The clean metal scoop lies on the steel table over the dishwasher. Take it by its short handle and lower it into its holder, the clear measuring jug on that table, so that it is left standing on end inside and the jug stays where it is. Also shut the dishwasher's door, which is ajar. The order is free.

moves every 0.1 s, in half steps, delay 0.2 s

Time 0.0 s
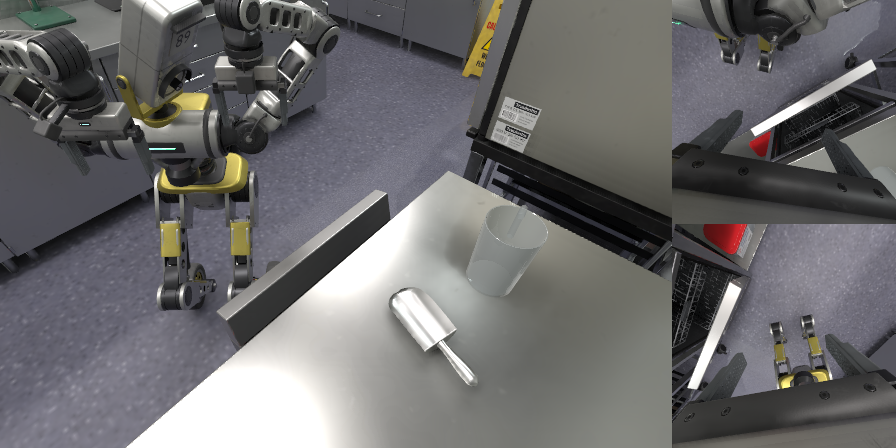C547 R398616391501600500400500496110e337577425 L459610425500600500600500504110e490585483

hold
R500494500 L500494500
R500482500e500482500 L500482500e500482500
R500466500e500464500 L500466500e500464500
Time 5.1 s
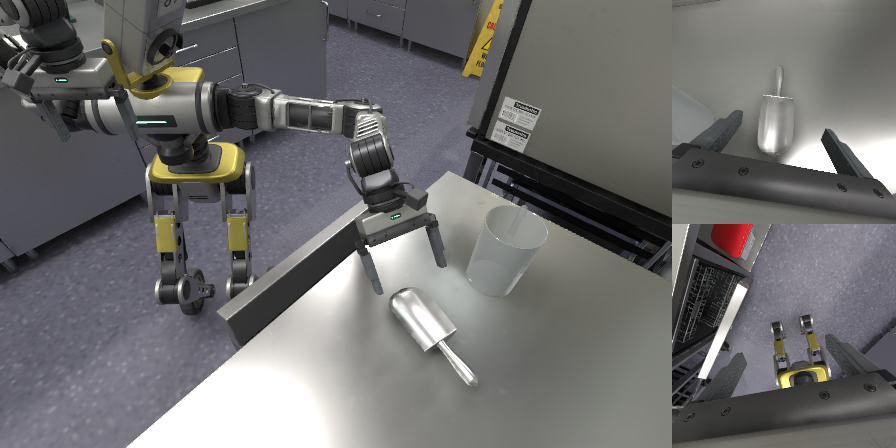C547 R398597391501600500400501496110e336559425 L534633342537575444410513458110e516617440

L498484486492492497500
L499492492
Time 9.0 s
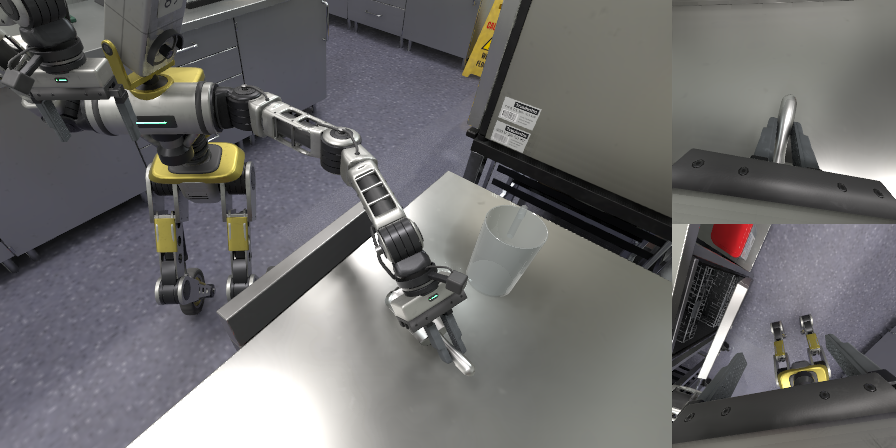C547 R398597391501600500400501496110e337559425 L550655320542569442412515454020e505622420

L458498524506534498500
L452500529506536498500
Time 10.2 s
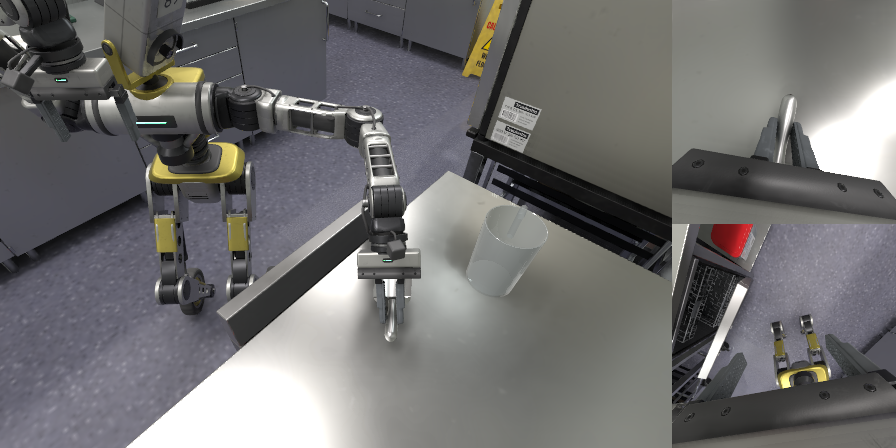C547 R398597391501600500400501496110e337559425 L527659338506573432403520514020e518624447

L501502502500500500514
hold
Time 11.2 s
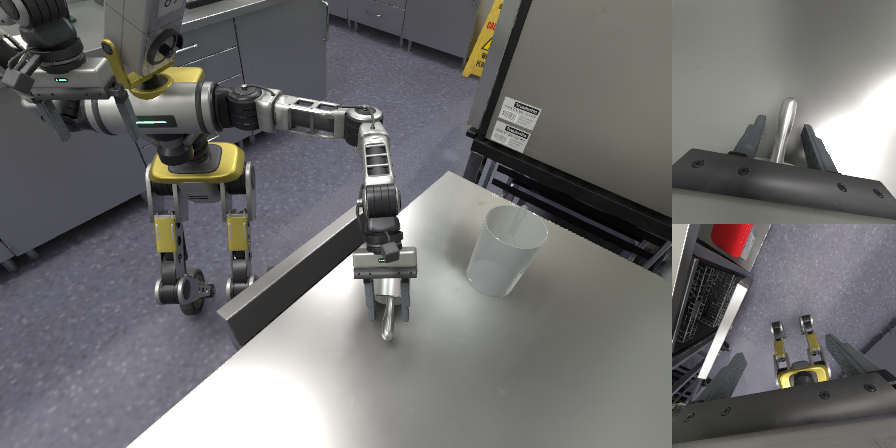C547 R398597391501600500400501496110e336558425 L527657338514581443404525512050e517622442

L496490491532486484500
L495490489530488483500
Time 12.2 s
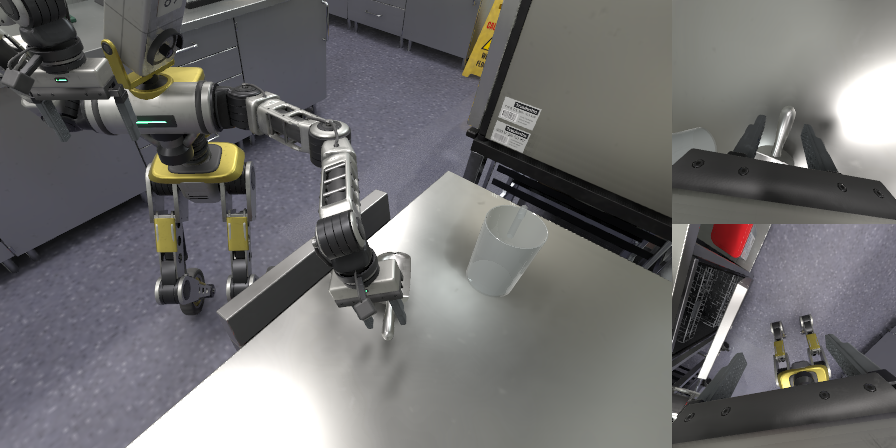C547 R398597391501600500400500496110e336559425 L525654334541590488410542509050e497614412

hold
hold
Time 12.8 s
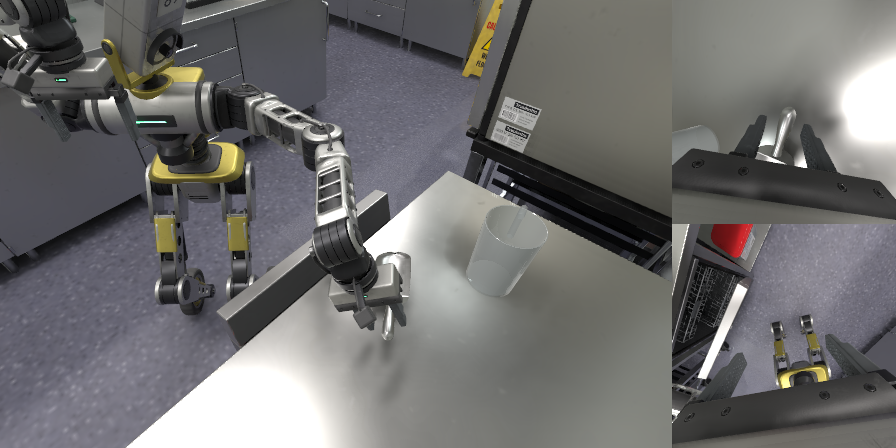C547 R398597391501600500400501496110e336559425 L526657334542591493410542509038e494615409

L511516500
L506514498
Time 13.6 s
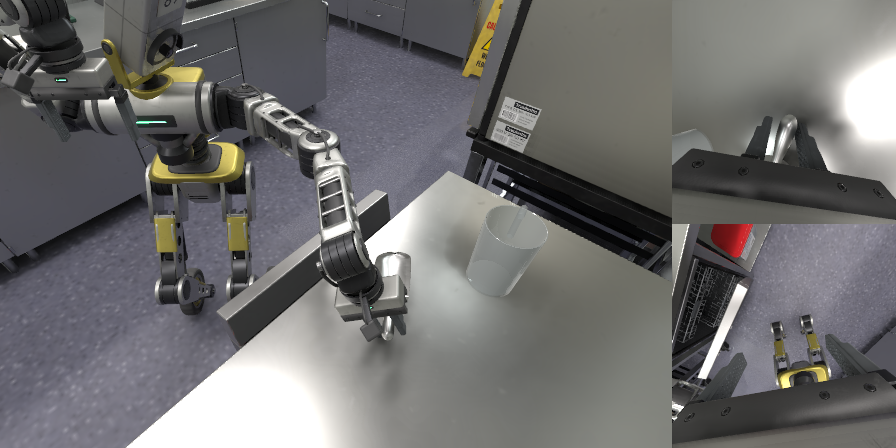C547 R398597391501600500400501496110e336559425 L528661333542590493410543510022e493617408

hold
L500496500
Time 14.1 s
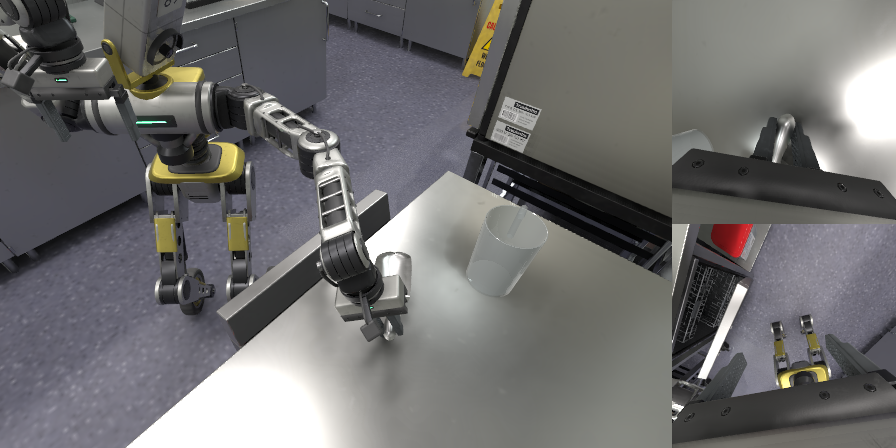C547 R398597391500600500400500496110e336559425 L528658334542590493410543509022e493616408

L506424498489498500500
L505432491485498500500
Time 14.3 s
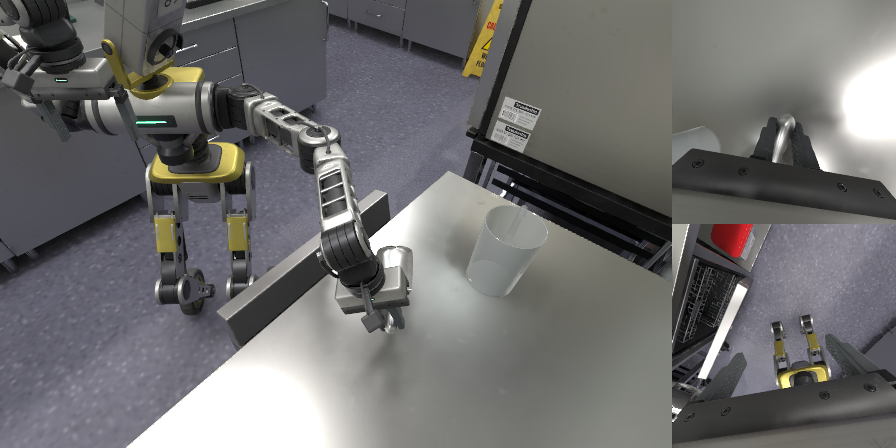C547 R398597391501600500400501496110e336559425 L528652334542590491410543509022e493613409

L505446487485498500500
L507464491487498501500
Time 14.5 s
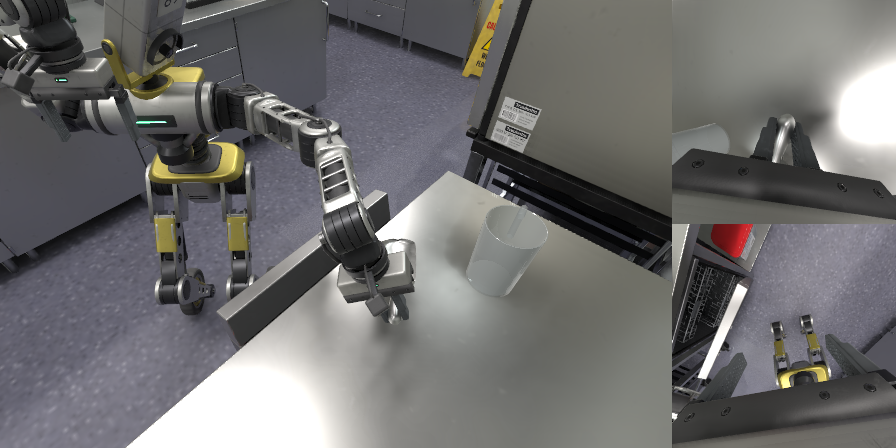C547 R398597391501600500400501496110e336559425 L528644333542590486410543506022e494610410

L503478492492500501500
L501490497496500500500
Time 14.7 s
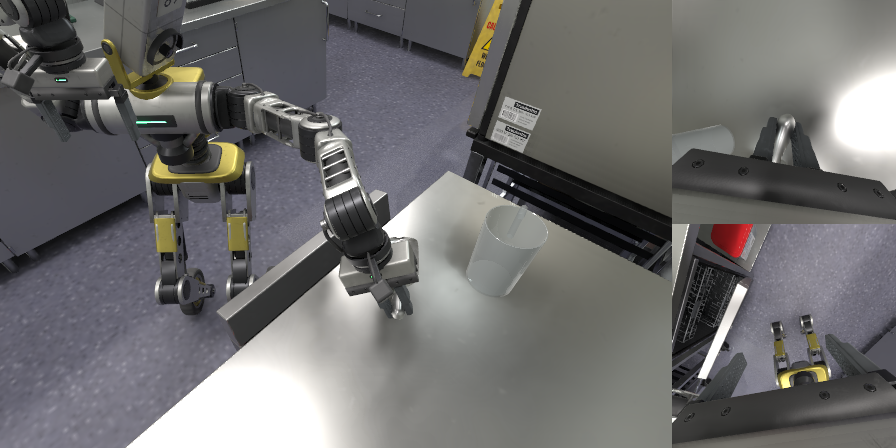C547 R398597391501600500400501496110e336559425 L529640332541589482409542502022e494608411

hold
hold
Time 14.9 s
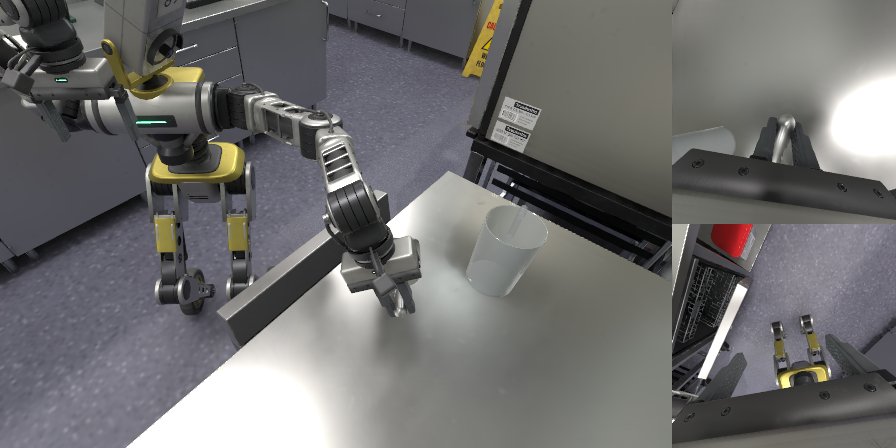C547 R398597391501600500400501496110e336559425 L529639331541589480409542502022e494608411

L506480499491500499500
L514458498478498501500
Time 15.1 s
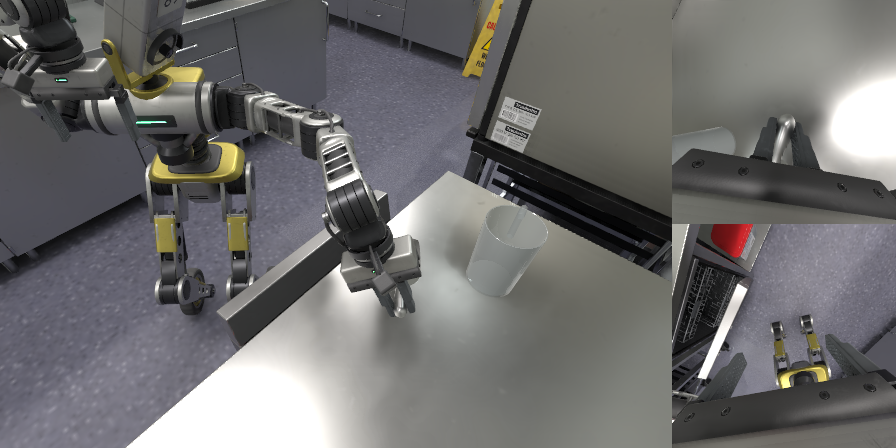C547 R398597391501600500400501496110e336559425 L529639331541589480410543502022e494608411

L522436499468496503500
L523424499464496502500
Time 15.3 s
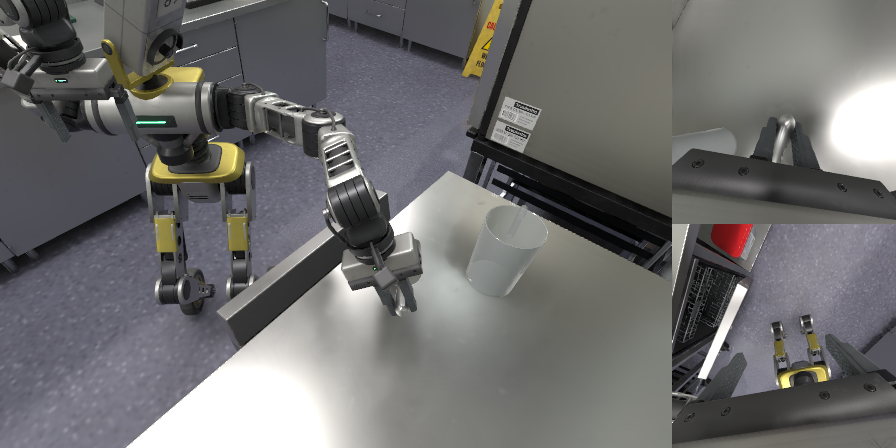C547 R398597391501600500400501496110e336559425 L531635331542587474410543498022e497607414

L526414500463498501500
L528410503461498501500
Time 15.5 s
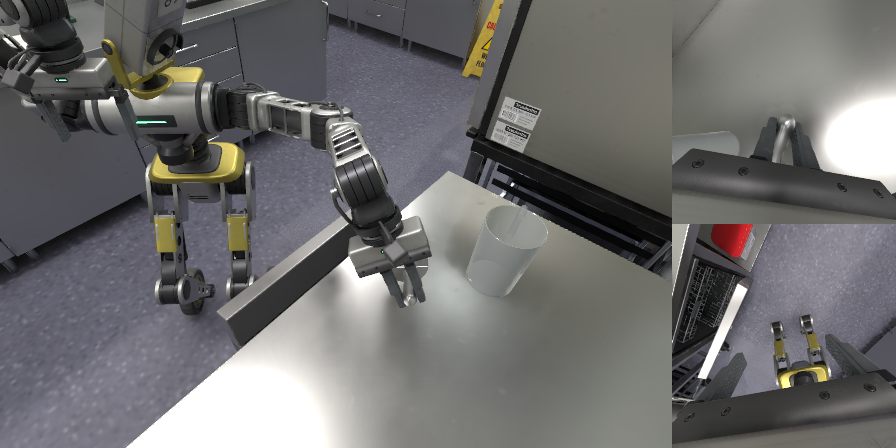C547 R398597391501600500400501496110e336559425 L534625331541582460409540489022e501606418

L532408508462496503500
L535408511462496503500
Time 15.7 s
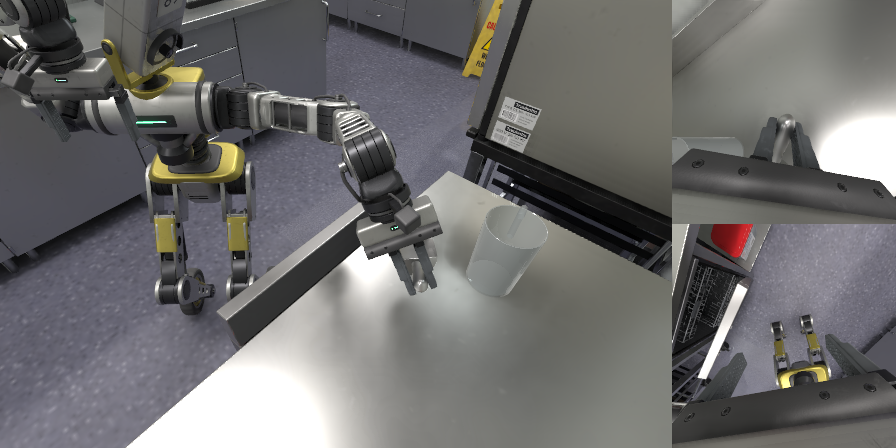C547 R398597391501600500400501496110e336559425 L536617331541577452409539485022e504605423

L537406515461496501500
L538406518461496501500
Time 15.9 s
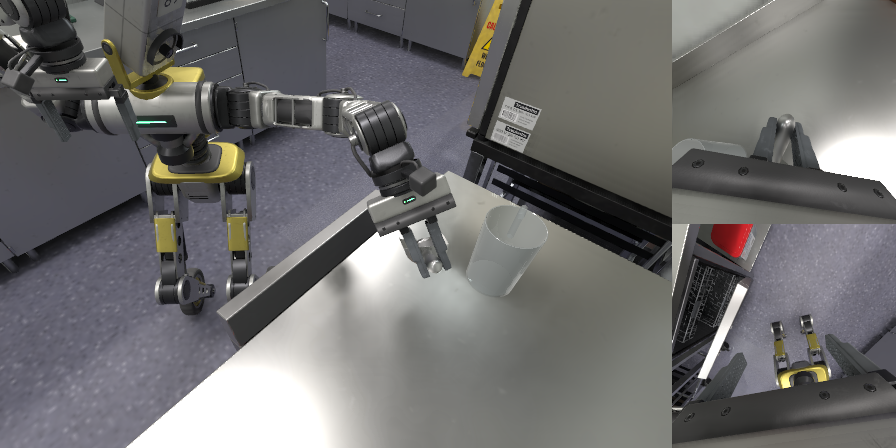C547 R398597391501600500400501496110e336559425 L540608332541571442409535478022e506604426

L540410522461496501500
L544414527463496501500
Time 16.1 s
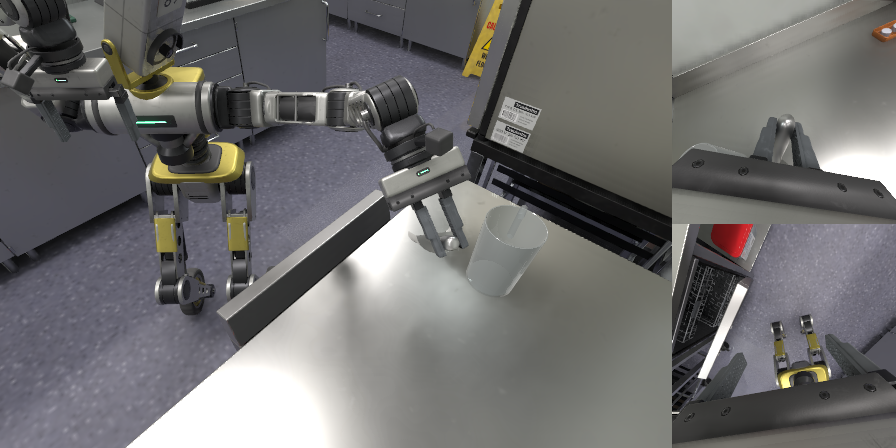C547 R398597391501600500400501496110e336559425 L545595335541560431409529471022e508603430

L548418531461496501500
L551424537461496501500
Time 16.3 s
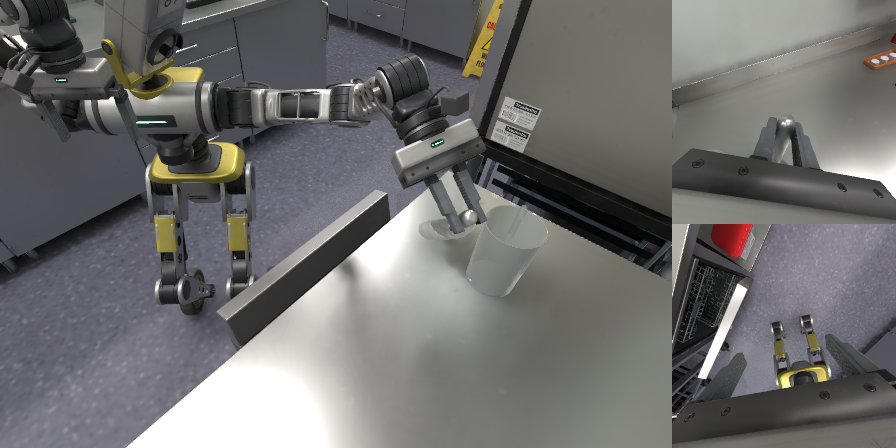C547 R398597391501600500400501496110e336559425 L550586338542550424409525466022e510603433

L555432542461498501500
L558440545461498501500
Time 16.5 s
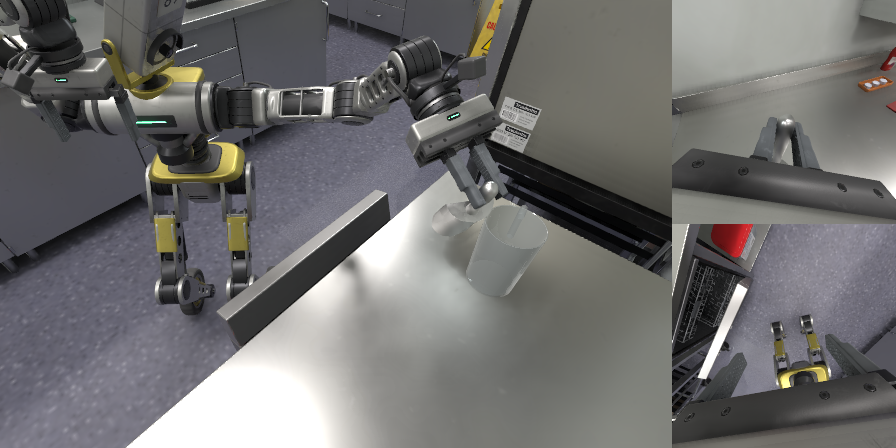C547 R398597391501600500400501496110e336559425 L554580341543541420410520462022e512604437

L563450551461496501500
L566460557461496501500
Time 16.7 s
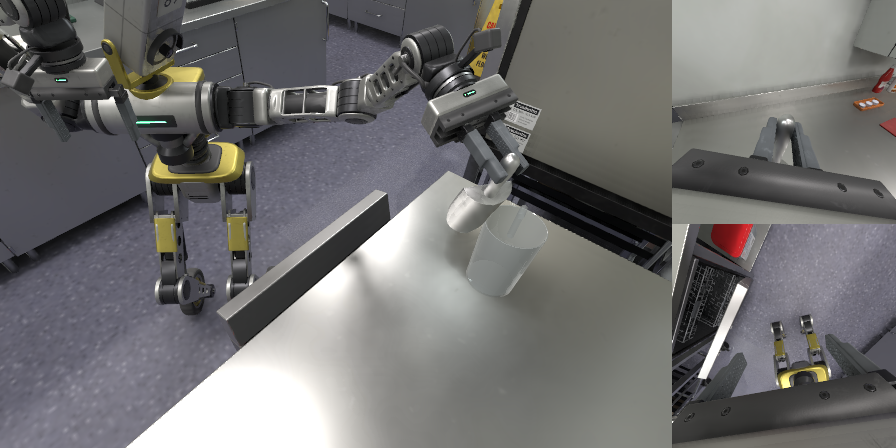C547 R398597391501600500400501496110e336559425 L562572347543527414410512458022e514605441

L569472560464496502500
L572484561466496502500
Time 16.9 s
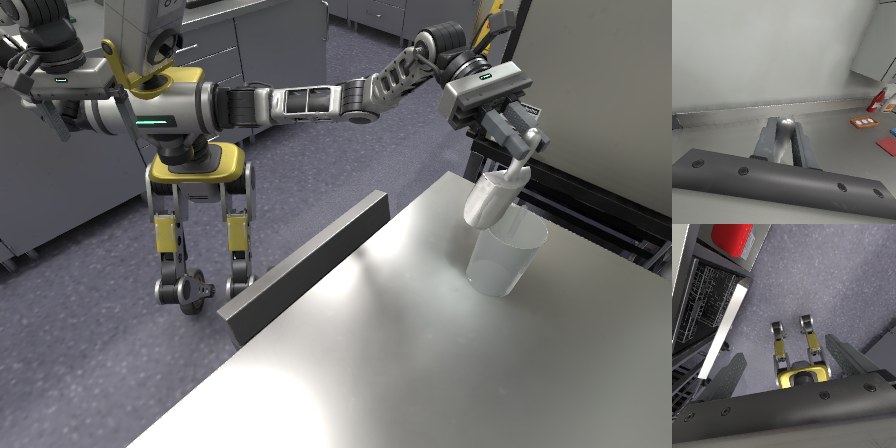C547 R398597391501600500400501496110e336559425 L569568353545515412410505456022e516608446

L563496556470496500500
L554504549474498500500
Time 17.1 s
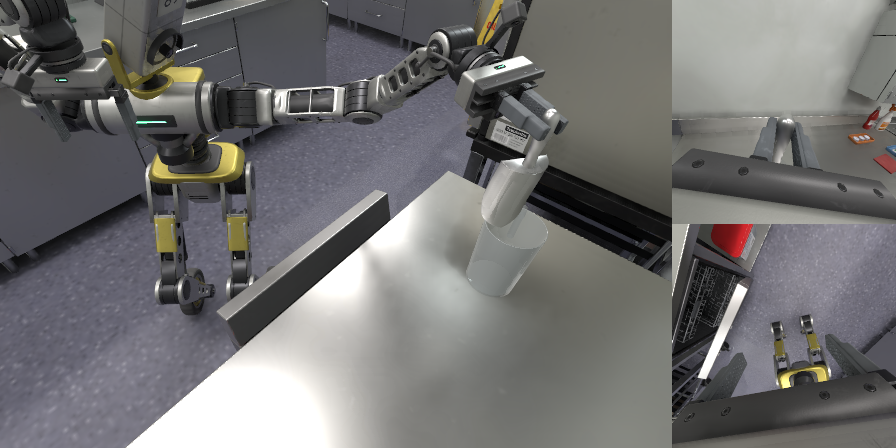C547 R398597391501600500400501496110e336559425 L577567359546504411411499454022e518611450

L537504534483498501500
L524506520489498500500
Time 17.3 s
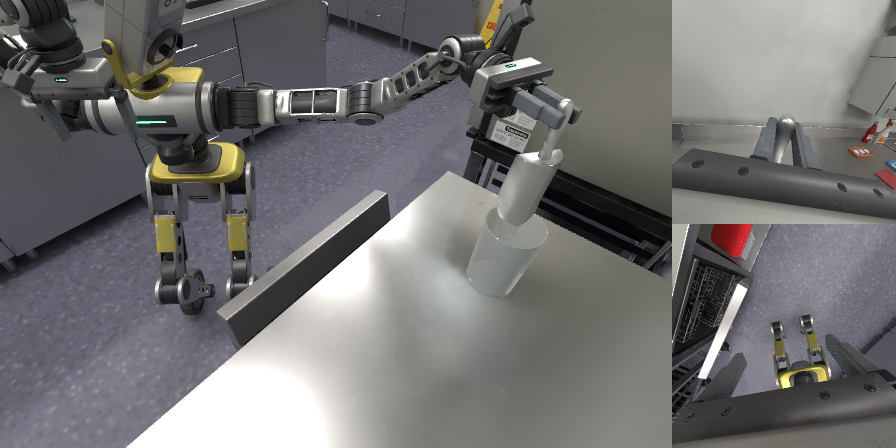C547 R398597391501600500400501496110e336559425 L582568364546496411411495454022e519615455

L510502509
hold
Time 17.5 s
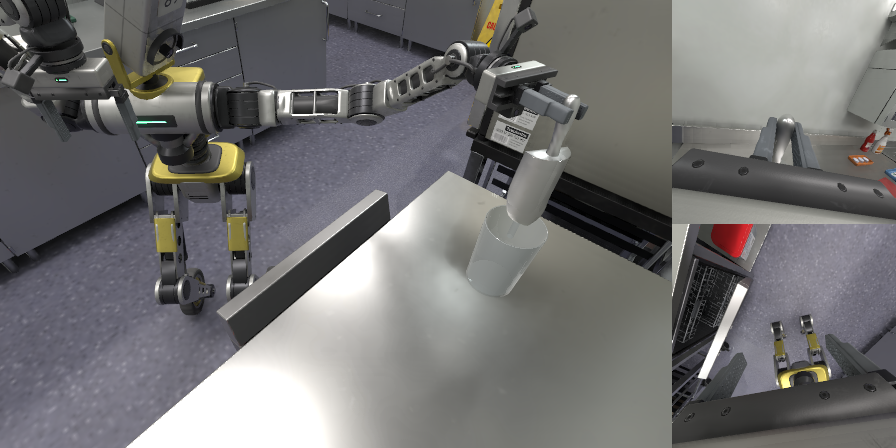C547 R398597391501600500400501496110e336559425 L584568366547494412412494453022e520616456

hold
hold
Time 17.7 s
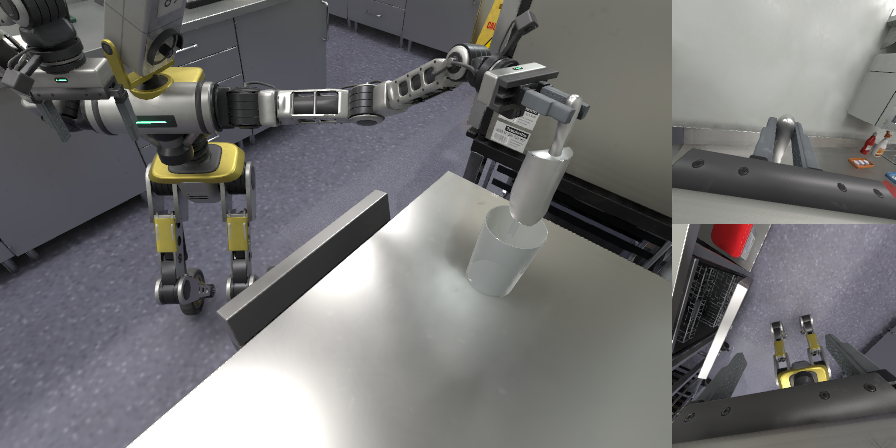C547 R398597391501600500400501496110e336559425 L584568366547494412412494453022e520616457

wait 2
L497500499
hold
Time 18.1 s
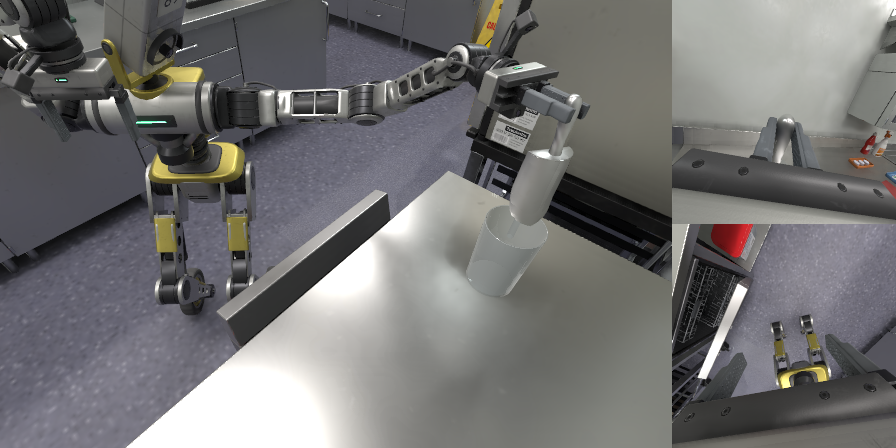C547 R398597391501600500400501496110e336559425 L584568366547494412412494453022e520616457

L499500498
hold
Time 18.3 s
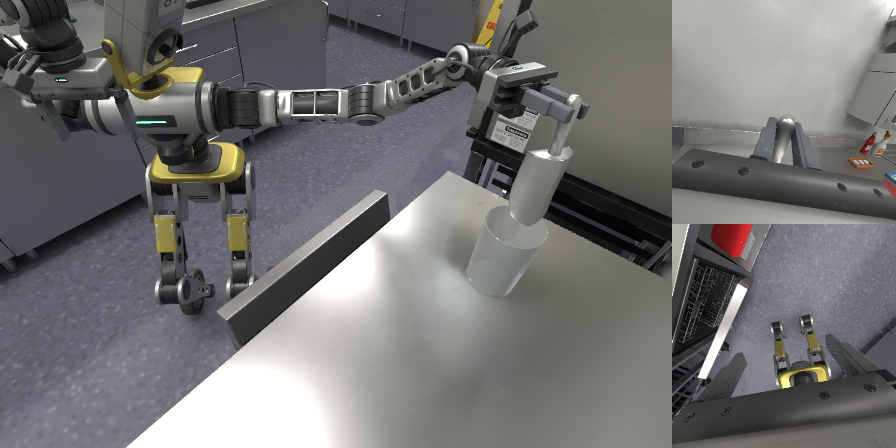C547 R398597391501600500400500496110e336559425 L584568366547494412412494453022e520616457

hold
L500522500501502502500
L500546500
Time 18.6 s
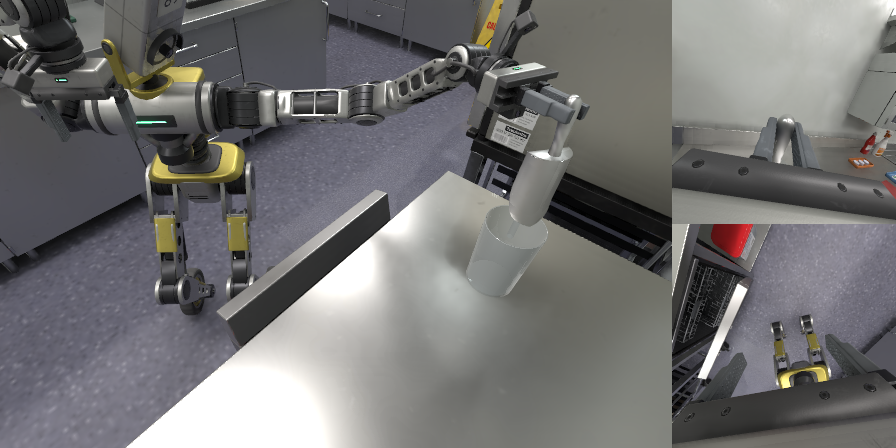C547 R398597391501600500400501496110e336559425 L584569366547494412412494454022e520616457

L503566501
L500576500
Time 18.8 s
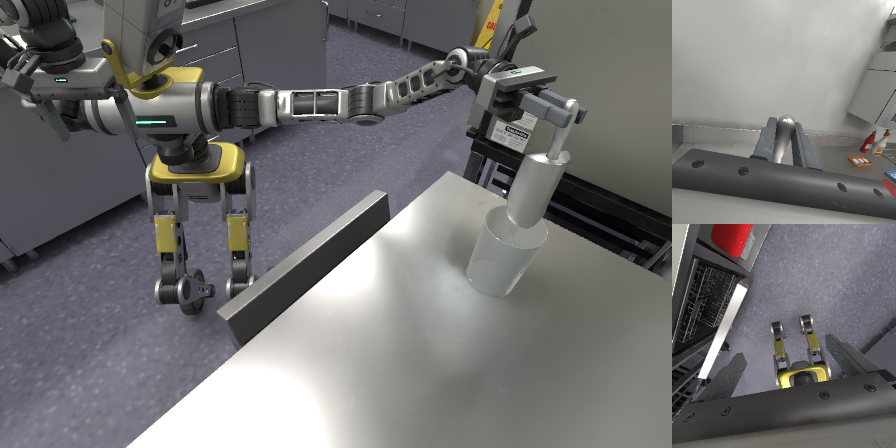C547 R398597391501600500400501496110e336559425 L584573366546495412411493454022e520618459

L500580500
L500582500
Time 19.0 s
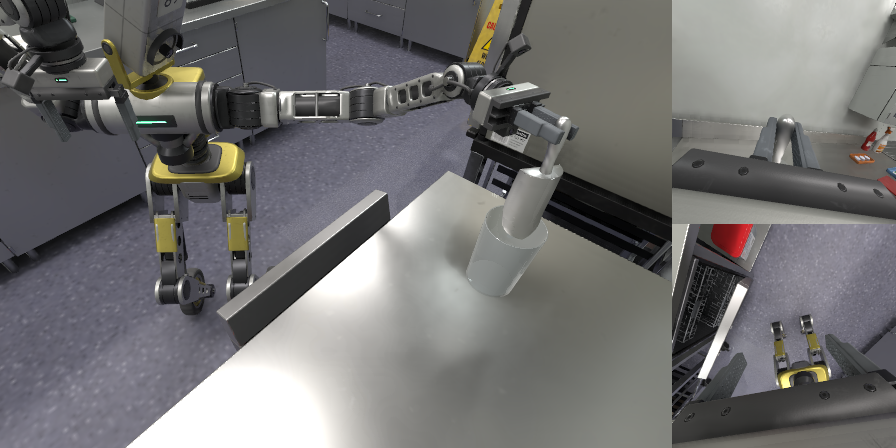C547 R398597391501600500400501496110e336559425 L584583366546494412411493454022e521621464

L500582500
Re501500502 L498580501e498516527
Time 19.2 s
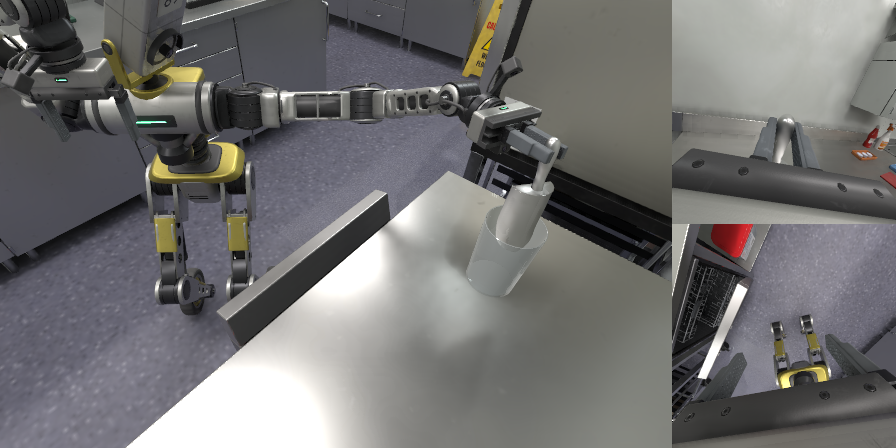C547 R398597391501600500400501496110e336559425 L584590366546494412411493454022e521622468

L497574499
L499566498
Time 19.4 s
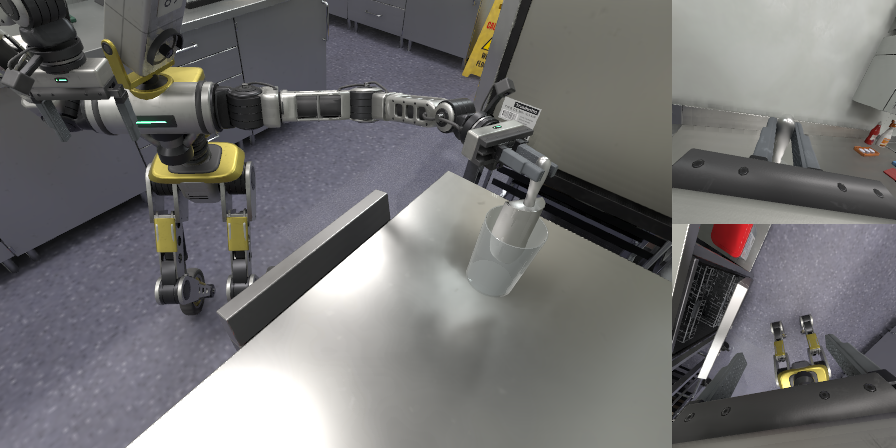C547 R398597391501600500400501496110e336559425 L584599366546495412411493454022e520624472

L500556500503500501500
L500542500
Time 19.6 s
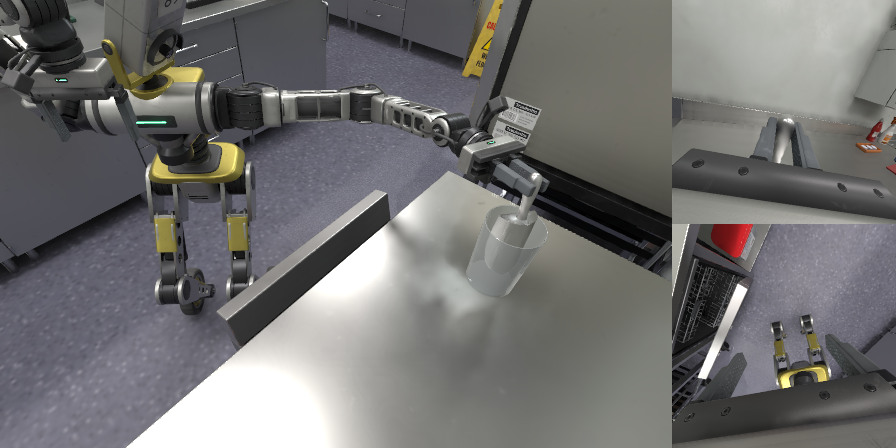C547 R398597391501600500400501496110e337559425 L584607365546495412411493454022e520625473

L500530500
L500522500
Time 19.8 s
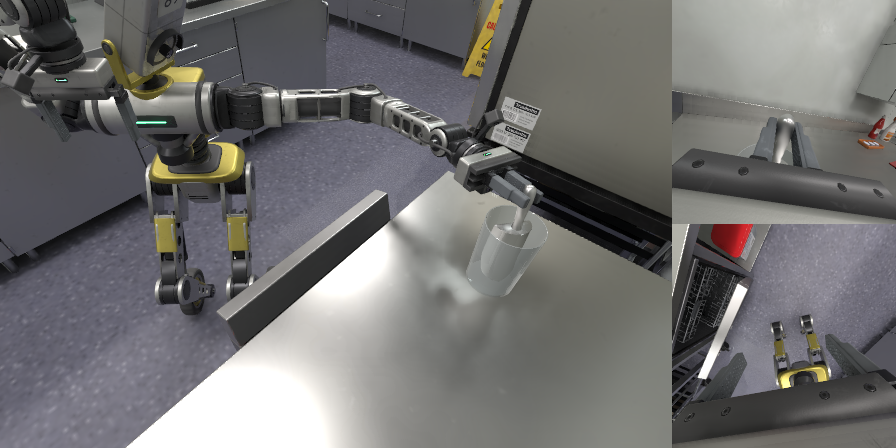C547 R398597391501600500400501496110e337559425 L584611366546495412411493454022e520625474

L500518500
L500516500
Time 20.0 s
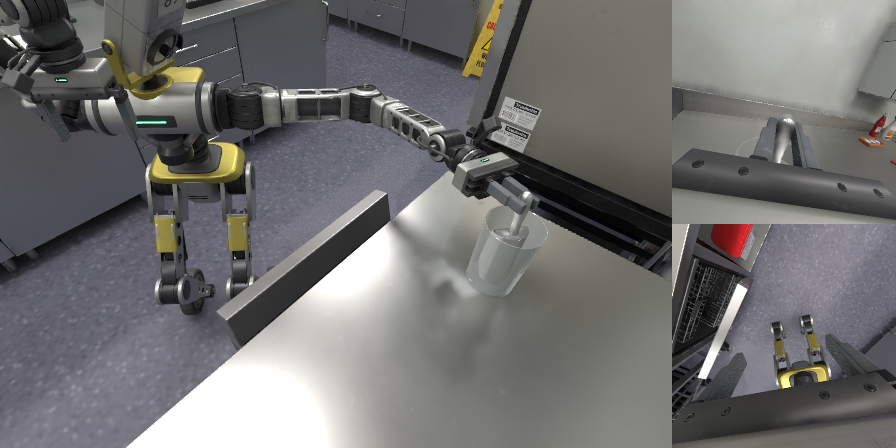C547 R398597391501600500400501496110e337559425 L584613366546495412412493454022e520625475

L500508500
hold
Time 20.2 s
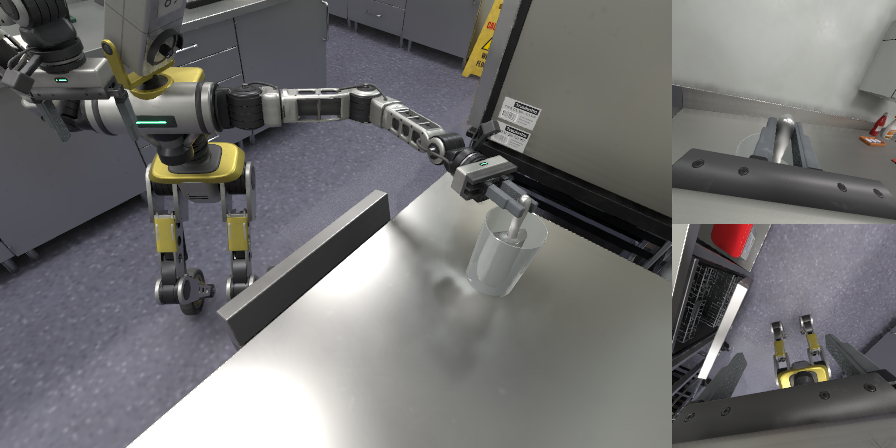C547 R398597391501600500400501496110e337559425 L584615366546495412412493454022e520625475

hold
L500504500500500500535
